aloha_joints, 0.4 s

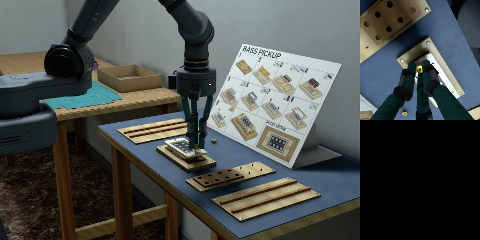R joints -1 38 25 115 -12 47 -149, 481 -199 65, 0 0 -100, -99 -17 0, 14. Torso joints 733. Base. Camera -88 -1172 493, 45 84 -31, 88 -47 -1
[-0.015, 0.668, 0.439, 1.999, -0.211, 0.818, -2.609, 0.11, 0.733, 0.000, 0.000, 0.000]

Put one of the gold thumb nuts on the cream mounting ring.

[-0.017, 0.671, 0.455, 2.004, -0.204, 0.793, -2.602, 0.00, 0.733, 0.000, 0.000, 0.000]
